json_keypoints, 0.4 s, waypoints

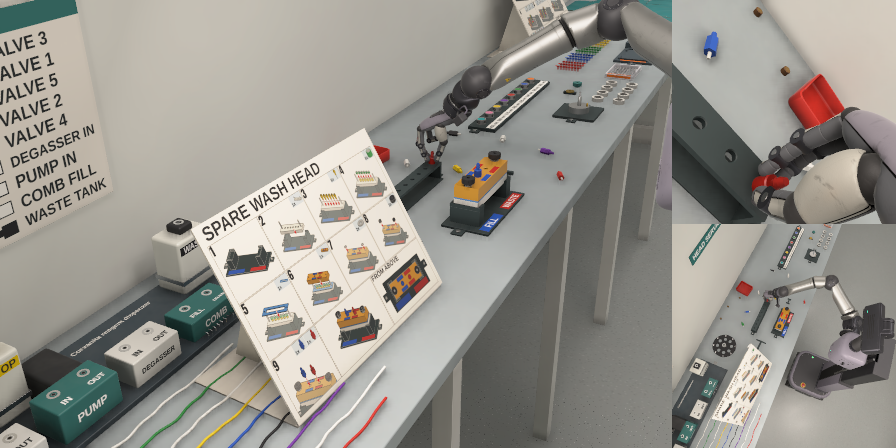R 632 -204 60, 0 0 -100, 100 1 0, 7, tips 13 28 104, 20 46 105, 5 49 105, -8 35 48. Base. Camera -45 1241 711, 49 -75 -45, -85 -52 -5
{"arm": {"points": [632.2, -203.8, 179.6, 618.9, -203.9, 59.6, 646.0, -203.7, 59.7], "thumb": [12.9, 27.9, 103.9], "index": [19.8, 46.2, 105.4], "middle": [5.5, 49.0, 105.4], "ring": [-8.3, 34.7, 48.0]}, "base": [0.0, 0.0, 0.000]}

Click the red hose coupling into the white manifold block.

{"arm": {"points": [625.5, -201.1, 204.2, 615.6, -201.2, 84.2, 635.6, -201.1, 84.2], "thumb": [13.8, 38.8, 100.9], "index": [19.0, 40.4, 103.2], "middle": [4.9, 42.1, 102.7], "ring": [-8.3, 36.1, 46.3]}, "base": [0.0, 0.2, 0.000]}
